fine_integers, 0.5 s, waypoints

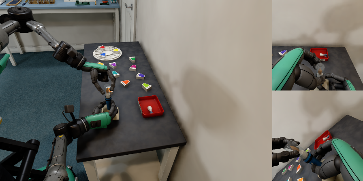R 479 163 879, 33 94 -14, 94 -34 -5, 16, tips 15 31 124, 25 61 126, 6 62 126, -10 43 55, -22 42 51. L 480 175 951, 27 -53 -81, -93 -36 -8, 23, tips 17 -26 125, 25 -64 126, 7 -64 125, -10 -43 56, -22 -42 51. Camera 485 -375 1409, 16 75 -65, 98 -17 4
47937,16310,87875,-15878,-10678,-13342,1567,1534,3070,12421,2460,6071,12583,589,6204,12608,-1027,4270,5540,-2222,4220,5063,47990,17498,95147,22376,-15811,7955,2316,1667,-2553,12475,2451,-6369,12590,667,-6367,12545,-1050,-4279,5572,-2203,-4181,5104

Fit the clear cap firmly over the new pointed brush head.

47954,16310,87843,-15879,-10680,-13343,110,1819,5675,11419,2097,4301,11888,543,5128,12135,-1061,4213,5571,-2160,4170,5112,48299,17397,98651,23917,-17132,4985,4650,1556,-1525,12440,2397,-7717,12555,669,-7713,12495,-997,-4009,6046,-2209,-4118,5415
